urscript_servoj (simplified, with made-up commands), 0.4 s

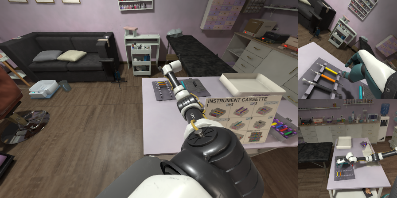R joints 36 45 60 23 -51 16, 559 -678 127, 21 -16 -96, 80 -54 26, 6, tips 15 31 124, 16 62 126, 7 43 74, -10 40 66, -22 39 59. Torso joints 362. Base. Head -40 45. Camera 68 -59 624, 52 -45 -73, -64 -77 2
servoj([0.6345, 0.7922, 1.0446, 0.3985, -0.8867, 0.2805])
rq_move(238)
set_thumb([0.015, 0.031, 0.124])
set_index([0.016, 0.062, 0.126])
set_middle([0.007, 0.043, 0.074])
set_ring([-0.010, 0.040, 0.066])
set_little([-0.022, 0.039, 0.059])
set_torso([0.362])
set_base([0.000, 0.000, 0.0000])
set_head([-0.6995, 0.7869])

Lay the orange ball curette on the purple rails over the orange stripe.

servoj([0.5474, 0.7531, 0.9841, 0.3813, -0.7365, 0.3124])
rq_move(239)
set_ring([-0.010, 0.040, 0.065])
set_little([-0.021, 0.039, 0.059])
set_base([0.000, 0.000, 0.0002])
